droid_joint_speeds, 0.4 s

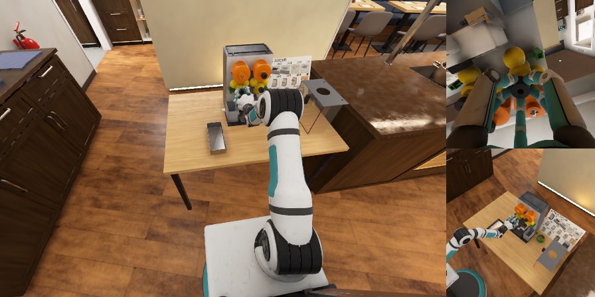R joints 7 53 89 -10 -52 -9, 895 -72 234, 100 1 0, 0 26 97, 28, tips 0 -21 145, 20 -6 144, 13 17 145, -13 18 145, -21 -6 146. Torso joints 603. Base. Head -9 52. Camera 19 176 823, 61 -9 -78, -15 -99 0

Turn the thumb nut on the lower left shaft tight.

[0.00, 0.00, 0.00, -0.01, 0.00, 1.97, 0.92, 0.000, 0.000, 0.000, 0.000, 0.000, 0.000, -0.002, 0.003, 0.000, -0.002, 0.000, 0.000, 0.000, 0.000, 0.000, 0.000, 0.000, 0.000, 0.000, 0.00, 0.00]
